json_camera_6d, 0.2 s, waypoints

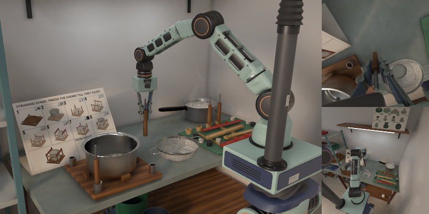R -71 38 1574, 0 95 32, 89 -14 43, 18. Base. Camera 1551, 1 -95 -32
{"arm": {"position": [-0.071, 0.038, 1.574], "rotation": [-0.451, -0.285, 0.846, 0.893, -0.142, 0.428], "gripper": 0.018}, "base": [0.000, 0.000, 0.000]}

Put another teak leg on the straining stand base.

{"arm": {"position": [-0.116, 0.048, 1.542], "rotation": [-0.450, -0.285, 0.846, 0.893, -0.135, 0.430], "gripper": 0.000}, "base": [0.000, 0.000, 0.000]}
